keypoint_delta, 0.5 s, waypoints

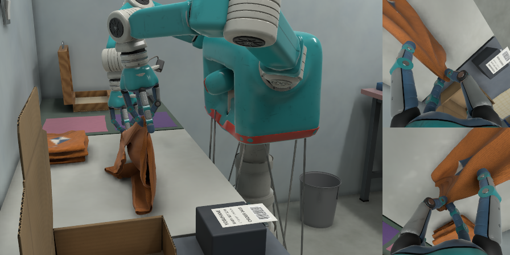R -197 370 1232, 10 99 2, -96 10 -25, 0, tips 0 -6 124, 76 0 122, 0 8 123, -75 0 122. L -104 257 929, 14 99 4, 96 -15 24, 0, tips 0 5 123, 75 0 122, 0 -7 126, -75 0 122. Base. Camera 484, 0 28 96, 100 0 0

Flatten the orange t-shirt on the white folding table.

R500500500504500501496501499t500529476i500500500m500464466r499500500 L500500500t500471476i501500500m500542458r499500500
